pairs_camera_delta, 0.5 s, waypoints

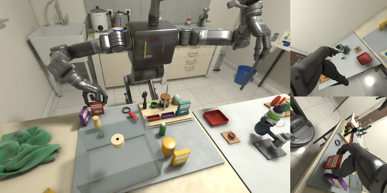R -242 35 683, 4 90 44, 97 -13 19, 53, tips 15 12 124, 23 80 125, 7 81 125, -10 40 64, -21 39 58. L 437 -192 600, -2 77 64, -31 -61 73, 96, tips 15 12 123, 21 -106 124, 4 -106 125, -13 -107 122, -28 -104 102. Base. Camera 550, 2 -77 -64

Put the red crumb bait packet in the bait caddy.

R: position x=+9 y=-8 z=-11 rotation rx=-0.5 ry=-0.5 rz=-0.6 grip=-15 thumb thumb_x=+1 thumb_y=+18 thumb_z=-2 index index_x=+0 index_y=-10 index_z=-1 middle middle_x=-1 middle_y=-10 middle_z=-2 ring ring_x=+0 ring_y=+0 ring_z=-5 little little_x=+1 little_y=+1 little_z=-4 | L: position x=+0 y=+0 z=+0 rotation rx=+0.2 ry=+0.0 rz=+0.0 | base forward=+0 left=+0 turn_left=+0.0
